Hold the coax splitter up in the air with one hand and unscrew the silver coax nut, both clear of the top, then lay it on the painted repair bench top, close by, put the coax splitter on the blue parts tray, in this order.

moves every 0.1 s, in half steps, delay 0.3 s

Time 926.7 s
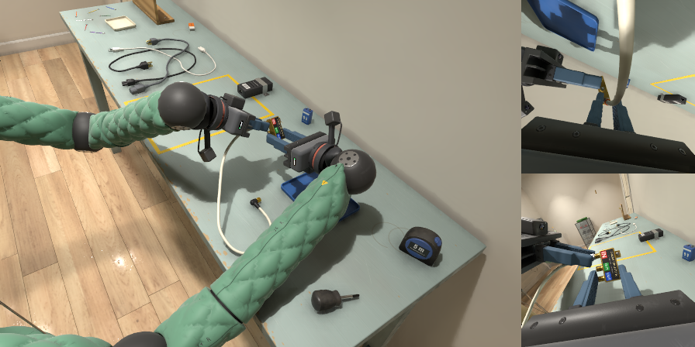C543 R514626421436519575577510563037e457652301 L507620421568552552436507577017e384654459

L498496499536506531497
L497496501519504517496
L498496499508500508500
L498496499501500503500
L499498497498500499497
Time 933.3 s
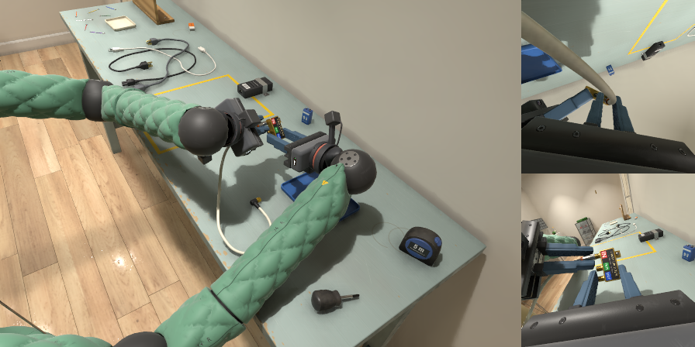C543 R515625420436519575577510563037e457651301 L507620422549543576454439565017e394634465

L496498498498500499497
hold
L499496497500500500497
hold
hold
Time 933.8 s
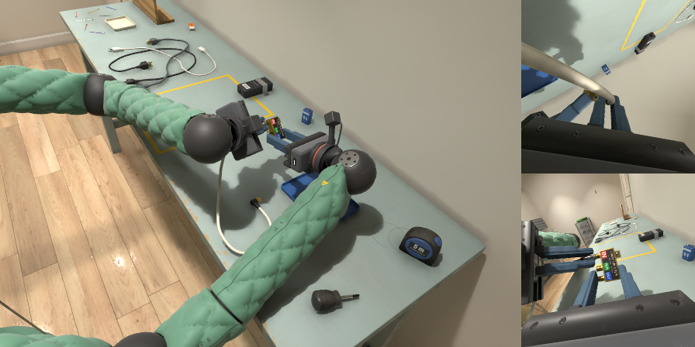C543 R514626420436519574577510563037e457652300 L507620422547541578460431560011e396630465

L498498499495500496500
L496498498481498483500
L497498497464496469500e483546490
L497498497441492450500
L497496497426490439500
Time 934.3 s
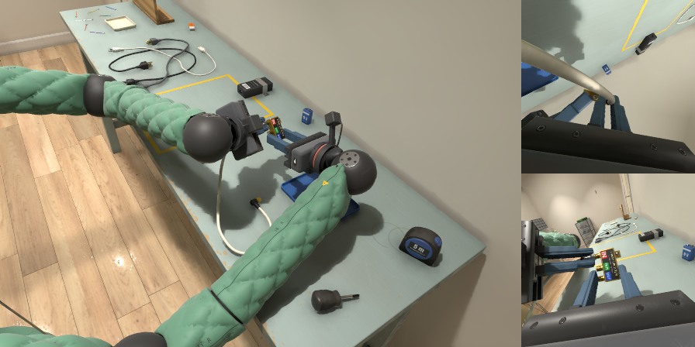C543 R515626420436519574577510563037e457652300 L507620422548542577458434562010e396630465

L497498497422490435500e445608465
L497498497427490437500
L495496498444492453500
L495496498466494472500
L495496496484496486500
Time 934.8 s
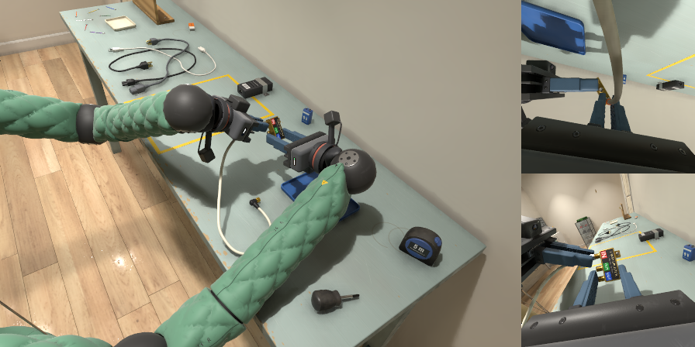C543 R514626420436519574577510563037e458652300 L507620421568553551436507577010e386651460

Le497502501
hold
hold
L496496498488498488500
L497496497470496474500
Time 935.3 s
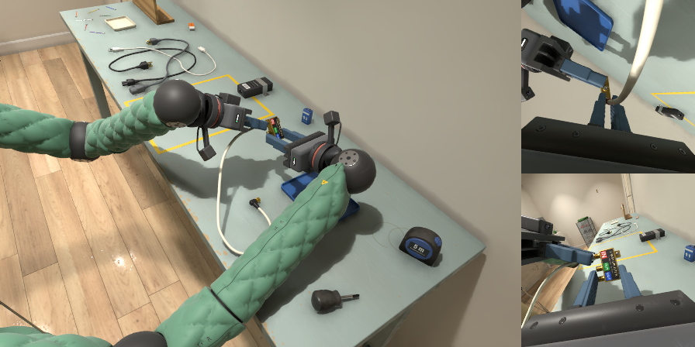C543 R514626420435519574576510564037e458652301 L507620421576550542438536570010e379663455

L495496496449494458500
L495496496430490441500e441596421
L495496496420488434500
L496496498422490435500e440596378
L497498501440490447500
